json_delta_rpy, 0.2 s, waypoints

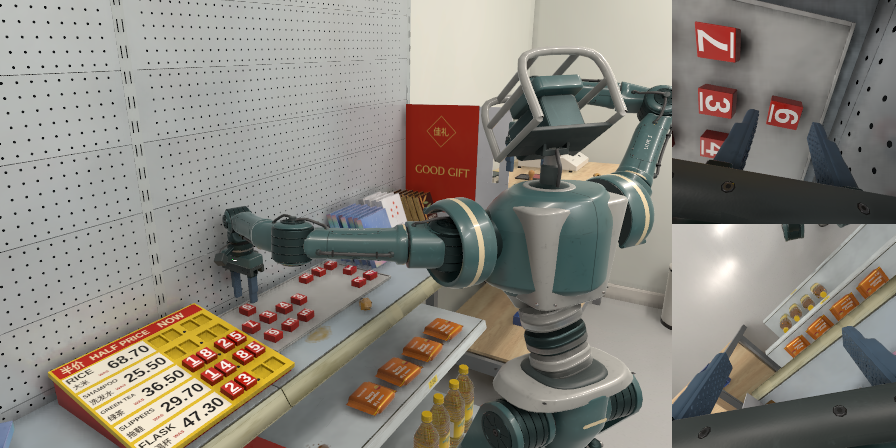R 347 -231 1262, 0 0 -100, 0 100 0, 110. L 474 561 979, 0 -1 -100, 88 48 0, 50. Base. Camera -777 798 1561, 89 -35 -30, -38 -92 -4

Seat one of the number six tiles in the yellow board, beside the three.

{"right": {"position": {"x": 0.1, "y": -0.1, "z": -0.2}}, "left": {"position": {"x": 1.8, "y": -2.5, "z": -15.0}, "rotation": {"roll": 0.2, "pitch": -0.5, "yaw": -0.5}}, "base": {"forward": 0.0, "left": -0.1, "turn_left": 0.0}}
